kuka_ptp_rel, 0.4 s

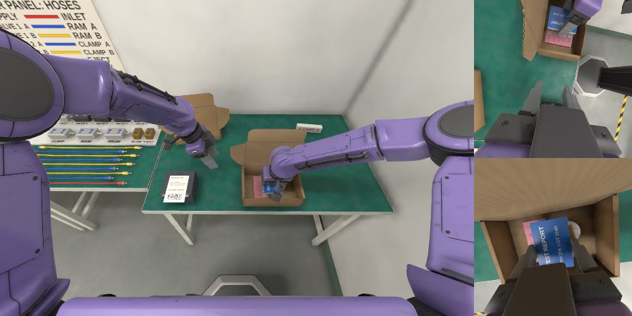R joints 115 26 38 109 -84 -50 95, 498 -140 69, 25 0 -97, -1 -100 0, 69. L joints 141 -2 12 99 37 -49 -85, 514 81 196, -1 -38 -93, -100 1 0, 42. Torso joints 769. Base. Head 0 52. Camera 126 0 699, 62 0 -79, 0 -100 0

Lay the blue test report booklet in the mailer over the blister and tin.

R: PTP_REL {A1 -3.25, A2 -1.19, A3 -0.37, A4 -1.97, A5 -3.77, A6 1.32, A7 2.06}
R: GRIP(81.5)
L: PTP_REL {A1 -0.07, A2 0.00, A3 -0.01, A4 -0.03, A5 0.00, A6 0.02, A7 -0.03}
